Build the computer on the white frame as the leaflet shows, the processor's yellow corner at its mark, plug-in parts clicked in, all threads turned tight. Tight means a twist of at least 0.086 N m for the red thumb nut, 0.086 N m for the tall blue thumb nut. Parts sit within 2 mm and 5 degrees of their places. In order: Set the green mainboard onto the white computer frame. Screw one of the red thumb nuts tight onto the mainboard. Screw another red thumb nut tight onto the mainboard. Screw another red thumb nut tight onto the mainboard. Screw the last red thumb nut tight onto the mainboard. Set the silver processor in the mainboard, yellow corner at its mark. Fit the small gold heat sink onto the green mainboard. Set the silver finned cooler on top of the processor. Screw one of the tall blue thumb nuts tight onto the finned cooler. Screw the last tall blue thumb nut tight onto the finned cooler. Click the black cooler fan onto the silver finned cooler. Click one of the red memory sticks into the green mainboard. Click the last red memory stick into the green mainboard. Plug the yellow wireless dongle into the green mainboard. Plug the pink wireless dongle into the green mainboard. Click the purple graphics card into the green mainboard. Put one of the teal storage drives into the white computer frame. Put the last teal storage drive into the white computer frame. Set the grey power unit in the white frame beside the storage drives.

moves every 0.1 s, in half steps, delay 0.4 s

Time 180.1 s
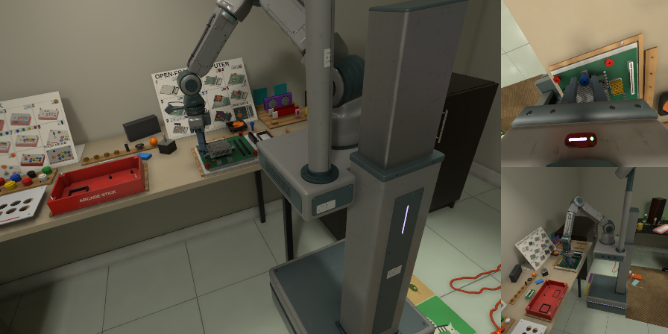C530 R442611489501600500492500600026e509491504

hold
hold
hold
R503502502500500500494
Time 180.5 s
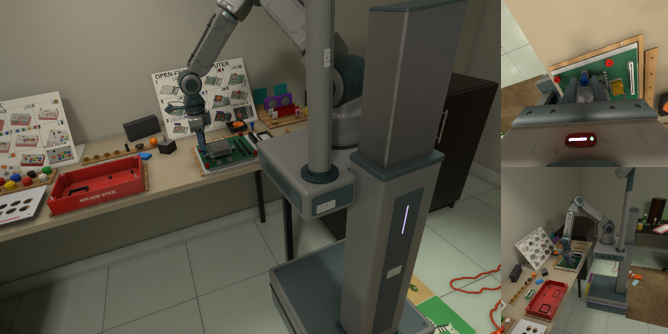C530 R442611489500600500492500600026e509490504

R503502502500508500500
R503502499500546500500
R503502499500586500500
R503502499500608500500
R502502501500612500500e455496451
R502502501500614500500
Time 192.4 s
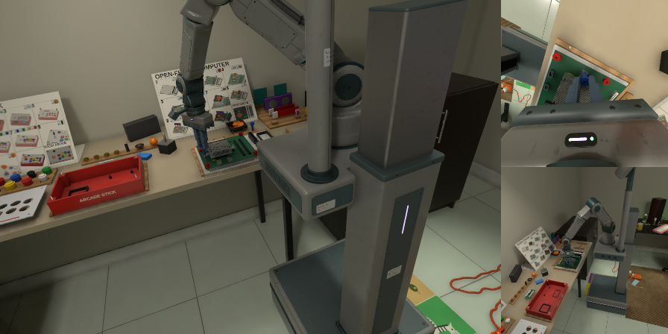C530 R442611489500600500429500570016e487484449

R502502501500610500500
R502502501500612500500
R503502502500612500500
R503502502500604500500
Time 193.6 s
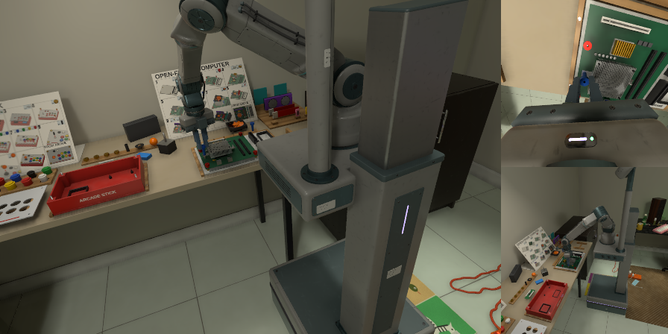C530 R442611489501600500582499557016e479495430

R502500501500498500500
R502488501500484500500e490516485
R503474502500464500500
R506456506499438502500
R513446513499418502506
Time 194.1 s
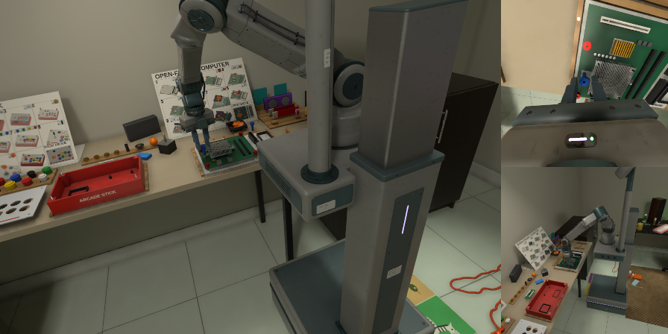C530 R442611489501600500583499556026e479495430

R527454533500404500500
R542472554500398500500
R556492574500398500500
R567506585500400500500
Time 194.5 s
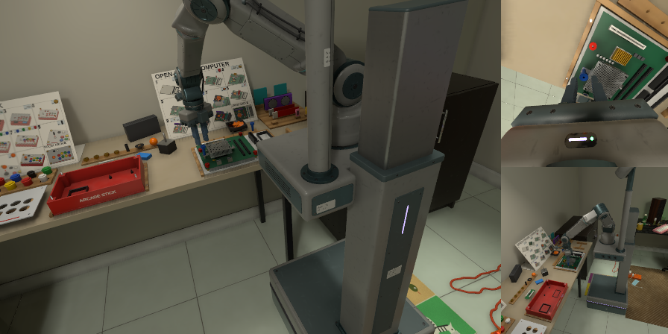C530 R443605489501600500560500580026e482491431

R573512589500400500500e502500578
R572514590500400500500e504504578
R572514590500400500500e510506581
R572514590500400500500e514508581
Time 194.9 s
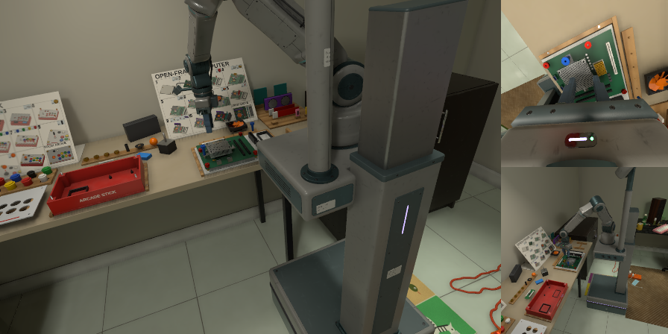C530 R452600501501600500493500600032e490481444

R572514590500398500500e518510579
R572514590500398500500e521514578
R572514590500400500500
R569514586500402500500
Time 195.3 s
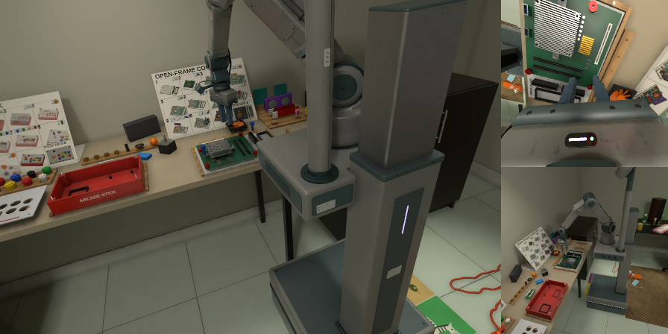C530 R466602519501600500429500571032e495478463

R559524573500404500500
R544534555500410500500
R525536529500430500500
R510530511500452500500
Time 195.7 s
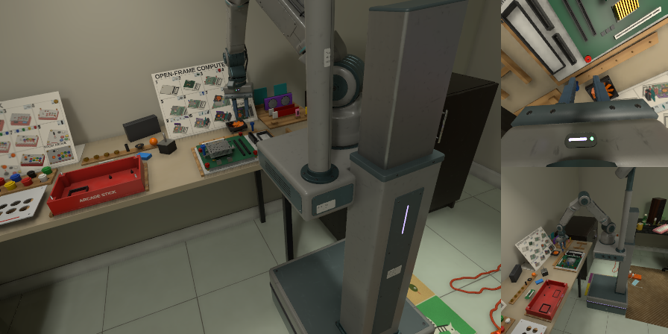C530 R480605537500600500400500506032e504479482

R503518502500476500500
R503508502500492500500
hold
hold
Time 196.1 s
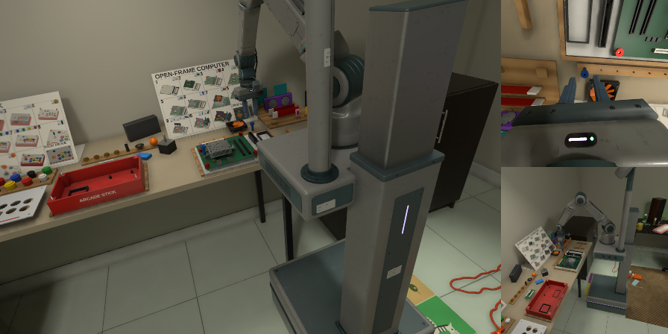C530 R488610546500600499413500451032e512482496

R503520499
R500536500
R502540501
R502530501
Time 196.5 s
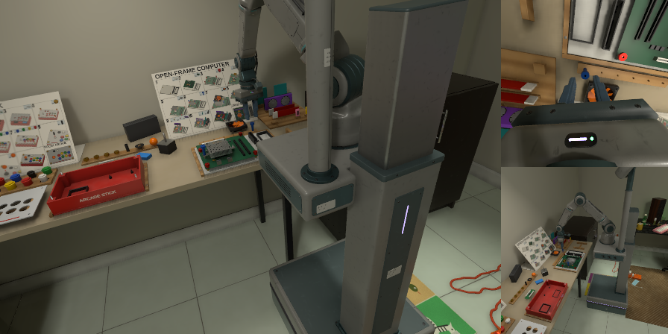C530 R488612547500600500416500445032e512483498

R503518502
R502508501500500500468
R502504501
hold
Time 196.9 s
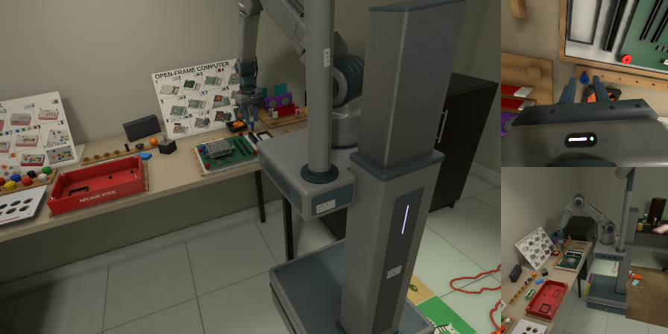C530 R487618546501600499416500445032e511486501

hold
R503500502
R504486500
R503470499500498500500
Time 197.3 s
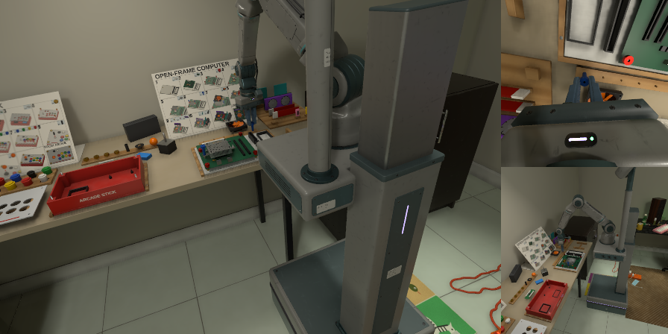C530 R487619546501600500416500445016e510487502

R502458497500492500500
R498454492500480500500
R494456480500458500500
R489464468500438500500
R485476458498418499500
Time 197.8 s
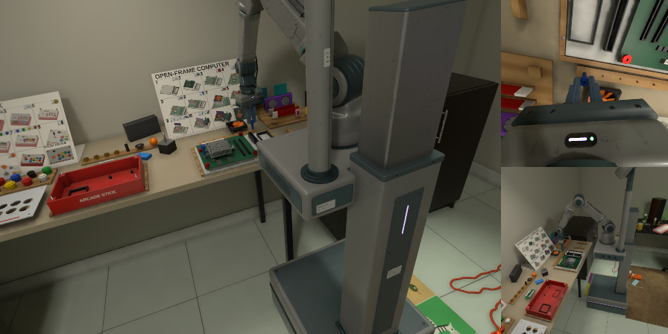C530 R487616546501600500417500445016e511485500

R484486453498404499500e496484472
R482490449499398502500e496488476
R481492446499396502500
R483494447500396500500
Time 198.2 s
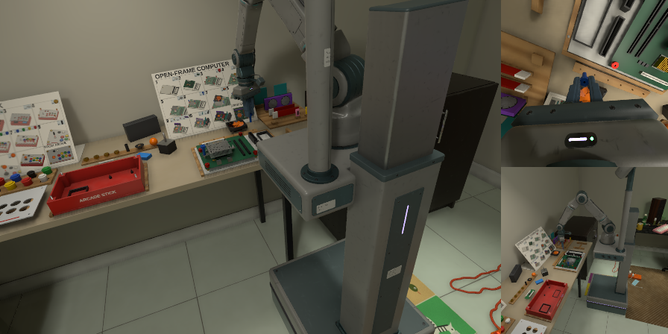C530 R486607542500600500435500424016e515479495

R483494450500396500500
R483492447500396500500
R483492447498396499500
R483494447498396499500
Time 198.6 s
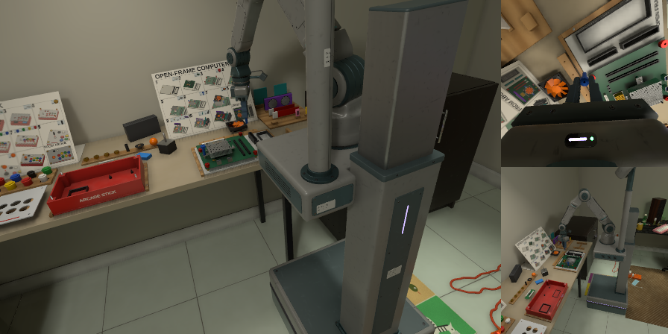C530 R481604532500600500501500400016e520475491

R482494449499398502500
R483492450499398502500
R484492448499396502500
R483492447500396500500
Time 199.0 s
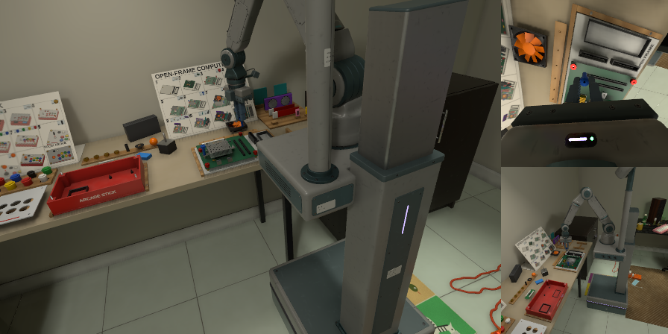C530 R477602521501600500569499427016e523472490

R483494450500396500500e479506496
R486496454500396500500
R487502459497396501500
R492512471497398501500
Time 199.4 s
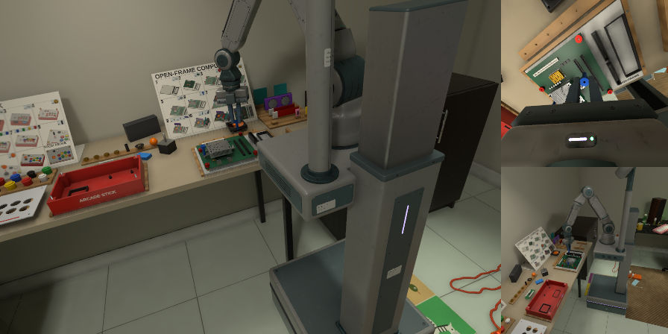C530 R473600510501600500600499493016e526471489

R495522481499398502500
R499528490500402500500
R502530497500410500500e479550562
R502526501500434500500e486552566
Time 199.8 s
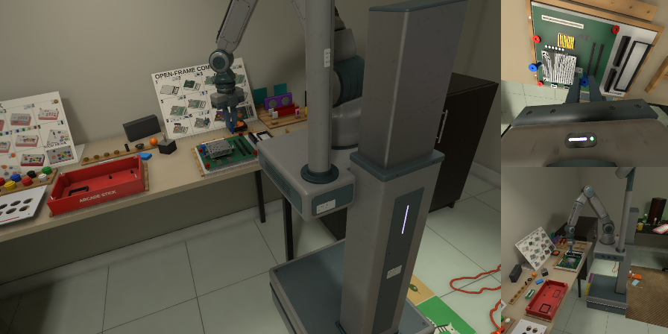C530 R469599500501600500577500563016e527471490

R502518504499458502500e488546554
R502508501499478502500e483534532
R503504502500490500500e479526520
R503502502e472520511
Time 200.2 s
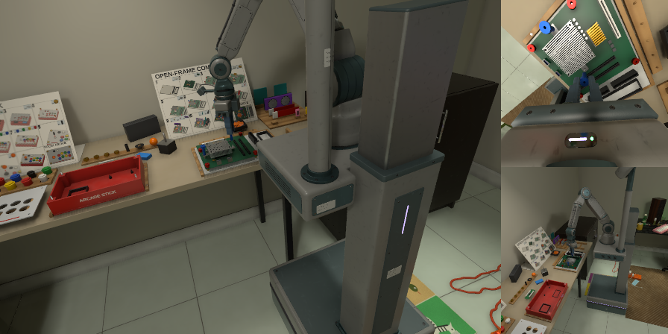C530 R468604497501600500518500598016e528476499

hold
hold
hold
R503506502
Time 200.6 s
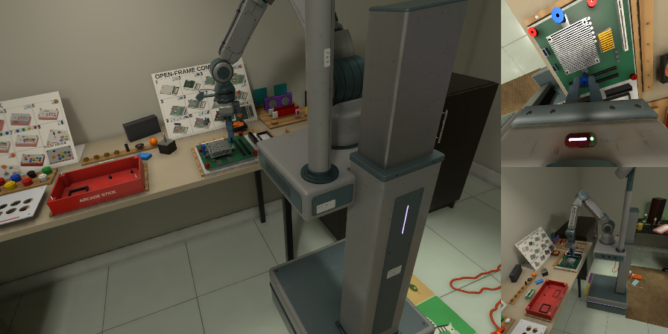C530 R468606497500600500497501600016e531481507

R503510502
R503510502
R502508501
R502508501
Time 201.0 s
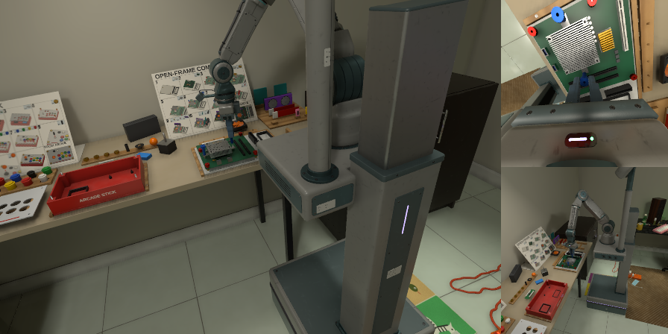C530 R468607497501600500497500600016e531481507

R502510501
R503512502
R503514502
R502512501
